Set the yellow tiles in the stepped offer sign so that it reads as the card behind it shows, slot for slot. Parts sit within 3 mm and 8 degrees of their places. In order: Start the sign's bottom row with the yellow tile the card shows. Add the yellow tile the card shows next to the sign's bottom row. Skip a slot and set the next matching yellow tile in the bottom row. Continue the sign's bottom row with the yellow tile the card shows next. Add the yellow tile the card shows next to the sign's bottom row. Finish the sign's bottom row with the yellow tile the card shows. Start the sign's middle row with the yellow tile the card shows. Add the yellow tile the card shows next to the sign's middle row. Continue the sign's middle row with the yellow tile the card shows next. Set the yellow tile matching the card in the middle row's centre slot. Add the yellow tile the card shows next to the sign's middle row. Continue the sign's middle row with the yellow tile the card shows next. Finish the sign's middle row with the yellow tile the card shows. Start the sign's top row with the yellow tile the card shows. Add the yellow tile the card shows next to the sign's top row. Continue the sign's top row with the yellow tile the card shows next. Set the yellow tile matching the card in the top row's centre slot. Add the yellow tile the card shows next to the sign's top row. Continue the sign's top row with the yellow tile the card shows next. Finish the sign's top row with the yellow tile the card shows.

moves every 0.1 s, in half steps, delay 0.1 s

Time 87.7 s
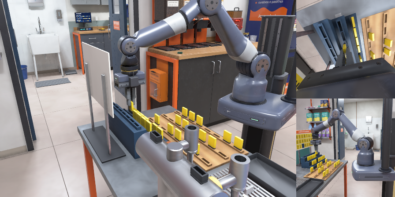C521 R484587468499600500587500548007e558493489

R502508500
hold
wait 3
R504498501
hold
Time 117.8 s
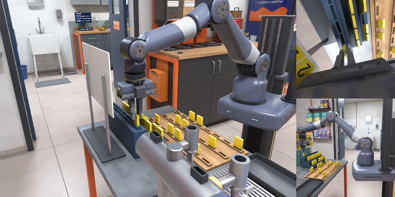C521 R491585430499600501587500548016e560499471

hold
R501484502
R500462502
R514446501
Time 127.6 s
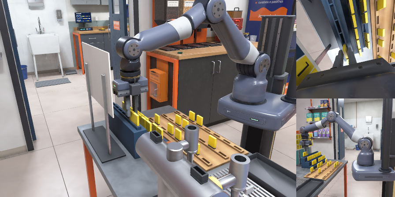C521 R486585438499600501587500549016e558499475

R501484502
R500460502
R513446507
R535450518
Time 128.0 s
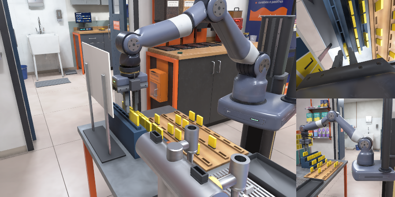C521 R486581438499600501587501549020e559498475

R555480529
R571524537
R579558539
R579566539
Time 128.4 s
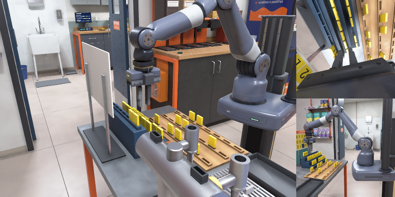C521 R499580445498600501587501549020e567488480

R581566541499500498500
R579564541
R569558537
R555548527
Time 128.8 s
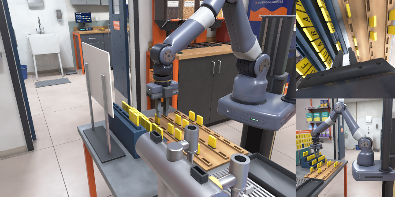C521 R516594453499600500587500549020e573482483

R537536519
R520522511
R507510504
hold
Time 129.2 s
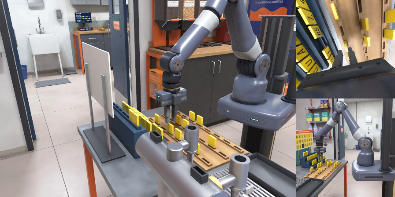C521 R523601456499600500587500549020e574481483

R501500502
hold
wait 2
R501502504
R500508508
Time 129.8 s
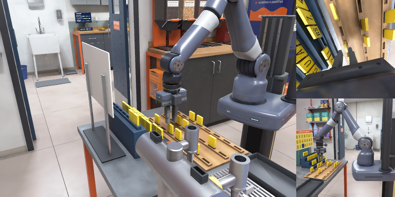C521 R523602456500600500587500549020e574481483

R501520506
R501528502
R502526500
R500518500
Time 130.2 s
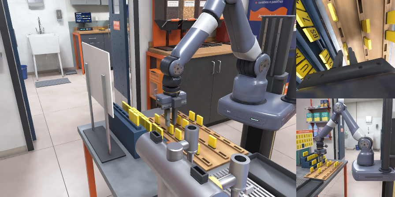C521 R523605457500600500587500549020e572483483

R501512502
hold
hold
R500498500
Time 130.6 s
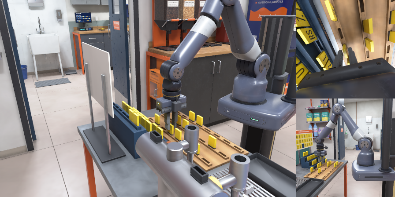C521 R523609457500600500587500549020e570485482

hold
hold
R500498502500500500480
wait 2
R502500500
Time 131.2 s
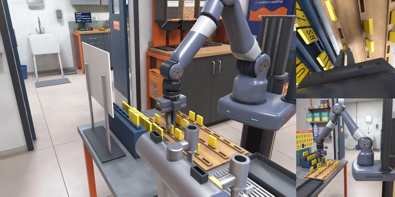C521 R523609457500600501587500549010e570484482

hold
hold
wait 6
R500478500
R494454499
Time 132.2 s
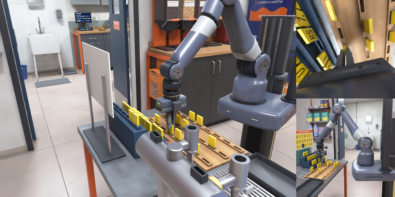C521 R523608457500600501587500549007e570484482

R475436494
R453428489
R440426486
R432424484
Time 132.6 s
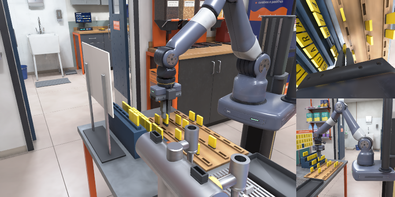C521 R518596456500600501587500549007e574481484

R430426484
R430426484
R430428484
R430428484
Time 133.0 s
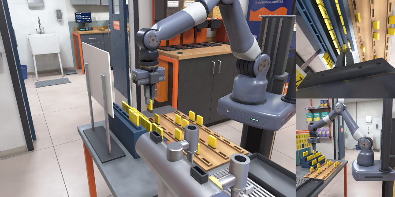C521 R500578452500600501587500549007e571483484

R428430483500500502500
R430444484
R448500484
R466552486
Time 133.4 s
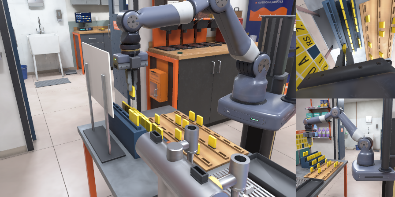C521 R487565449499600501587500548007e563490482

R484570490
R495558495
R502536499
R504520501
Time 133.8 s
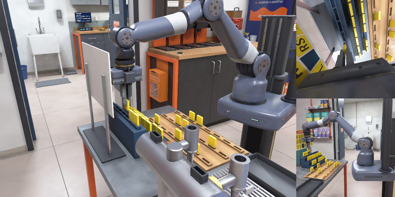C521 R482578446499600501587500548007e557497479

R502508500
hold
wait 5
R501496502
hold
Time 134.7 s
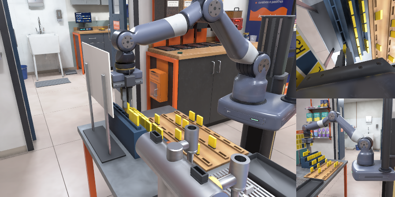C521 R482580446499600501587501548007e556498479

R501498502
hold
hold
R501502502
R503508503
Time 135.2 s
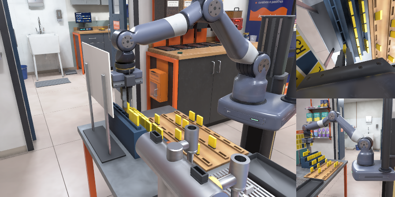C521 R482580446499600501587501548007e556498479

R503510503
R501512502
R501516502
R502516500
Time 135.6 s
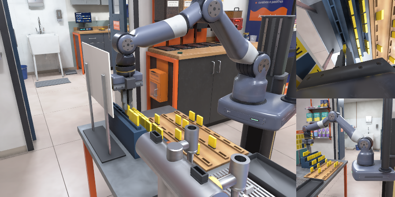C521 R482583446499600501587500548007e556498479

R502508500
hold
hold
R501500502500500500513
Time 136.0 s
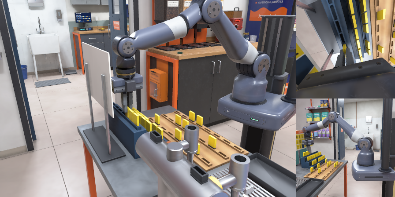C521 R482584446499600501587501548007e556499479

hold
hold
hold
R502484500
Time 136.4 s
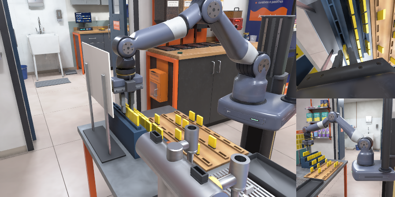C521 R482585446499600501587500548020e556499479

R500462500
R511444496
R533438491
R558460481
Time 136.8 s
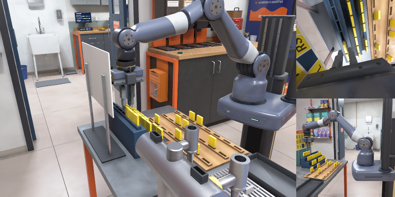C521 R484576446499600501587501548020e558497479

R579502471
R590534468
R591544470
R591546470
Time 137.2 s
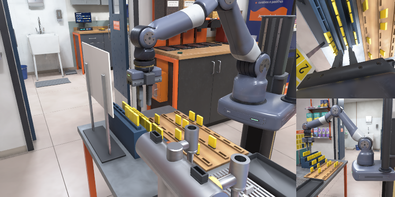C521 R500578439499600501587501549020e568488478

R592546468
R592546468
R592546468
R589544470
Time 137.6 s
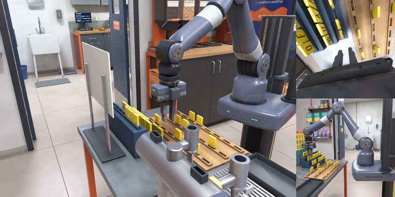C521 R518587432499600501587501549020e576484475

R587544471
R576540473
R560534479
R540526489
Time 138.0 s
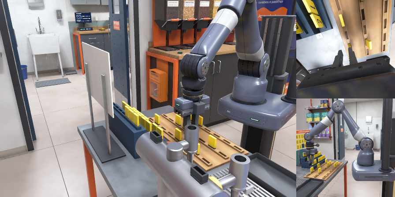C521 R538598425499600501587501549020e582483470

R522516495
R511508498
R504502501500500498500
hold
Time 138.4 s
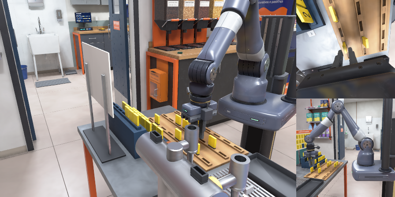C521 R542602423499600500587501549020e583483467

hold
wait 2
R500500502
R498500501
hold
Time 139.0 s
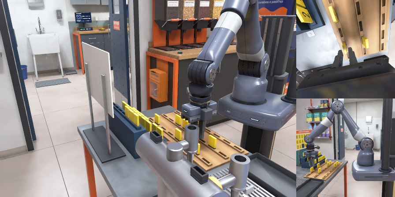C521 R542602423500600501587500549020e583484467

hold
hold
R500516500
R500534500
R500534500
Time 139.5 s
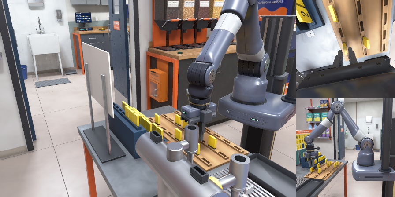C521 R542605423500600501587500549020e582484466

R500520500
R500510500
hold
hold
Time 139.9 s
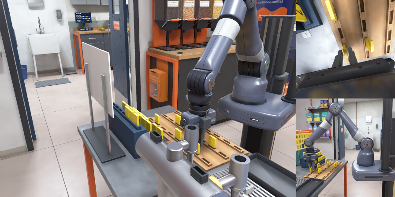C521 R542609423500600501587500549020e580487464

hold
R501498502500500500480
hold
hold
hold
